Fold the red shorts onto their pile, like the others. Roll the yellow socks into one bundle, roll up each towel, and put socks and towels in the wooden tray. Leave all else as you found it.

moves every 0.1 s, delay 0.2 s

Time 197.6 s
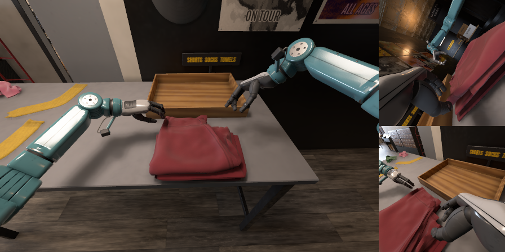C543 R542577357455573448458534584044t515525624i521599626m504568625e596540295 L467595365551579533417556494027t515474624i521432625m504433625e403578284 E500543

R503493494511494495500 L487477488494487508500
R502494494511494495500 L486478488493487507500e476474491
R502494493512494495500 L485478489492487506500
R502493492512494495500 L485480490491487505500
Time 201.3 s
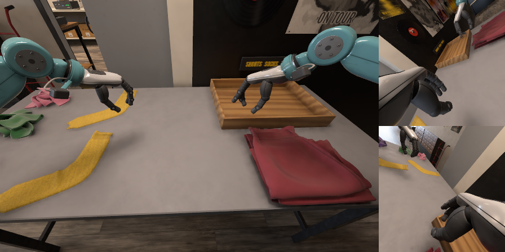C543 R546570349486598490442500581044t515525624i521600626m504568625e614532280 L446570351513598513431518430027t515474624i521432625m504433625e382553276 E500543

B515570499
B514569499
B514569499
B514568499
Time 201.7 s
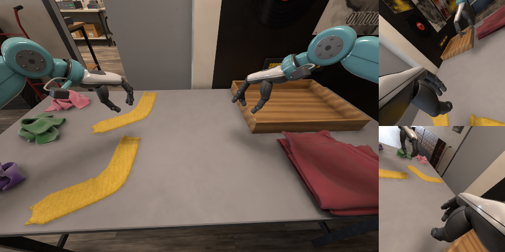C543 R546570349486598490442500581044t515525624i521600626m504568625e610532281 L446570351513598513431518430027t515474624i521432625m504433625e378553277 E500543

B513566499
B513564499
B513561499
B512559499
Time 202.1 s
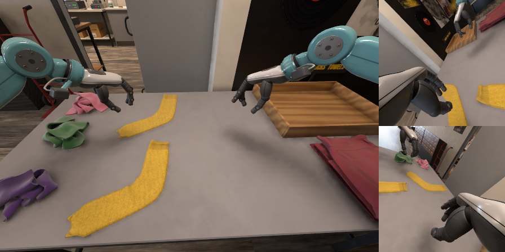C543 R546570349486598490442500581044t515525624i521600626m504568625e610532281 L446570351513598513431518430027t515474624i521432625m504433625e378553277 E500543

B511556499
B511553499
B510549500
B509545500
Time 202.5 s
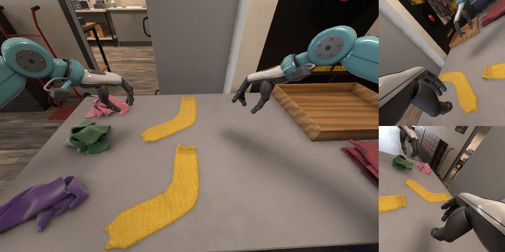C543 R546570349486598490442500581044t515525624i521600626m504568625e614532280 L446570351513598513431518430027t515474624i521432625m504433625e382553276 E500543

B508541499
B508537499
B507533500
B506528500
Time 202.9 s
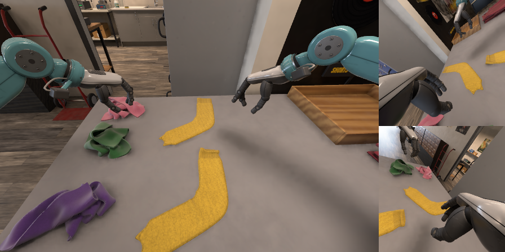C543 R546570349486598490442500581044t515525624i521600626m504568625e614532280 L446570351513598513431518430027t515474624i521432625m504433625e382553276 E500543

B504524499
B503519499
B503513500
B502508500
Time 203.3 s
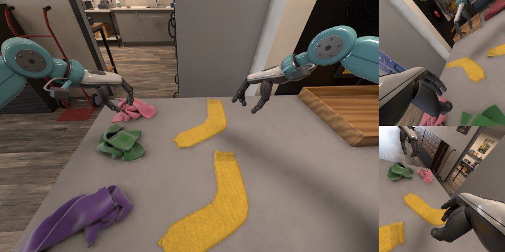C543 R546570349486598490442500581044t515525624i521601626m504568625e614532280 L446570351513598513431518430027t515474624i521432625m504433625e382553276 E500543

hold
hold
hold
hold
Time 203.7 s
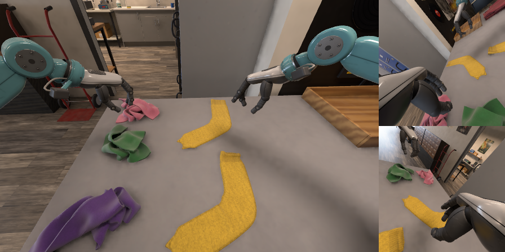C543 R546570349486598490442500581044t515525624i521601626m504568625e614532280 L446570351513598513431518430027t515474624i521432625m504433625e382553276 E500543

hold
hold
hold
R499501504500503499500t500491500i500498500m500509500 L506501501499501501500t500505500i500494500m500494500
R497503508501507498500i500493500 L512503501498502502500t500510500i500490500m500490500
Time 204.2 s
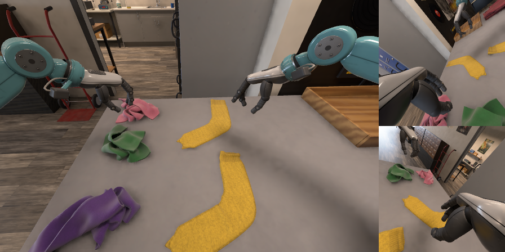C543 R546570349486598490442500581044t515525624i521601626m504568625e614532280 L446570351513598513431518430027t515474624i521432625m504433625e382553276 E500543

R495506513502510497500i500493499 L519506502498503503500
R493508516502513496500i500495499 L525508503498503503500
R493510517502514495500i500493499 L528511504497504504500t500502500
R493513518502515495500i500490500 L529513503497504504500
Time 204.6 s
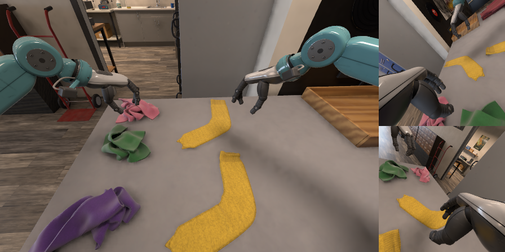C543 R545572353488599493451501587053t515517625i521593626m504577625e611531283 L452572352510599510428514432044t515483624i521423625m504424625e387554282 E500543

R493516518502515495500i500490500 L531515503497504504500
R493518518502515496500i500499500 L532517503497505503500
R493521519502514496500t500506499i500501500m500498500 L533520503497505503500
R492523519502514496500t499500500i500498500m500501500e478503515 L535523503498505503500
